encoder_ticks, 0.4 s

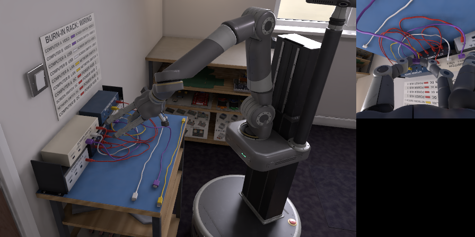R joints 11 6 20 112 -63 69 -7, 573 -85 150, 26 -53 -81, 94 35 7, 13, tips 0 -18 175, 30 124 158, 0 18 177, -30 126 156. Torso joints 534. Base. Camera 811 855 756, -34 -78 -52, -92 38 3
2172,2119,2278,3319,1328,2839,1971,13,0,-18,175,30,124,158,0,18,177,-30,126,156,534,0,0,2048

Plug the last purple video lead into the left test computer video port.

2152,2213,2343,3239,1252,2778,1951,0,0,15,155,30,126,157,0,-34,142,-30,126,155,533,0,0,2048
